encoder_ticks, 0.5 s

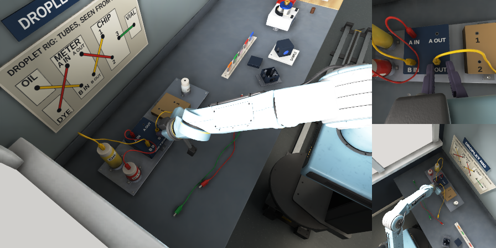R joints -60 52 -34 87 2 10 30, 643 391 918, 69 10 -72, 15 -99 0, 22. Torso joints 495. Camera 351 620 1545, 32 -41 -85, -84 -54 -6
1369,2639,1663,3037,2076,2164,2395,22,495

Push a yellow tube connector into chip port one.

1388,2561,1713,3074,1921,2439,2177,22,495
